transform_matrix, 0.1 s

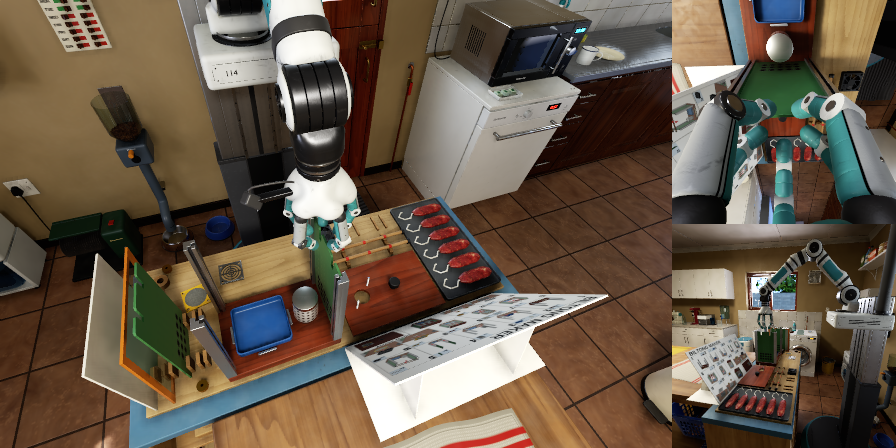R 613 19 326, -3 6 -100, -57 82 7, 35, tips 0 -26 147, 24 -8 147, 15 21 147, -15 21 147, -25 -8 147. Base. Camera 940 -98 757, -60 25 -76, 35 94 4
matrix: -0.821 -0.570 -0.029 0.613 -0.571 0.819 0.060 0.019 -0.011 0.066 -0.998 0.326; gripper: 0.035; thumb: 0.000 -0.026 0.147; index: 0.024 -0.008 0.147; middle: 0.015 0.021 0.147; ring: -0.015 0.021 0.147; little: -0.025 -0.008 0.147
base: 0.000 0.000 0.000

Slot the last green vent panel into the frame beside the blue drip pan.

matrix: -0.816 -0.578 -0.024 0.610 -0.578 0.814 0.048 -0.029 -0.008 0.054 -0.999 0.326; gripper: 0.036; index: 0.024 -0.008 0.146; middle: 0.016 0.021 0.147; ring: -0.015 0.020 0.147; little: -0.024 -0.008 0.147
